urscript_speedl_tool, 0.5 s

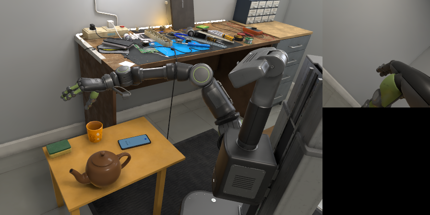R -282 525 828, -60 77 -22, -64 -63 -44, 83, tips 16 -2 113, 26 100 110, 7 102 114, -12 46 64, -26 44 58. Camera 824, 4 53 85, 100 -8 0

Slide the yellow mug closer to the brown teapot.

speedl(in_tool([-0.058, -0.157, 0.062, 0.64, -0.15, -0.27]), a=5)
rq_move(0)
set_thumb([0.000, 0.000, 0.000])
set_index([0.000, 0.000, 0.000])
set_middle([0.000, 0.000, 0.000])
set_ring([0.000, 0.000, 0.000])
set_little([0.000, 0.000, 0.000])
